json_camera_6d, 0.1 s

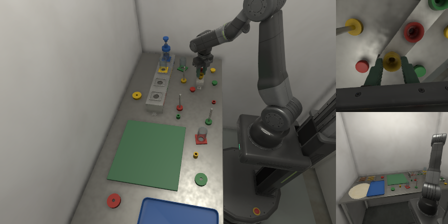R 197 -228 1130, 2 62 78, 85 -42 31, 34. Base. Camera 824, -2 -62 -78
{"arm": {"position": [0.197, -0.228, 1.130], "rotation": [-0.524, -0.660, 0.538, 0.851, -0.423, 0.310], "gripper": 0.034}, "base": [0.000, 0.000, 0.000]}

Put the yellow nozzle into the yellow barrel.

{"arm": {"position": [0.190, -0.256, 1.096], "rotation": [-0.524, -0.659, 0.539, 0.851, -0.424, 0.310], "gripper": 0.000}, "base": [0.000, 0.000, 0.000]}
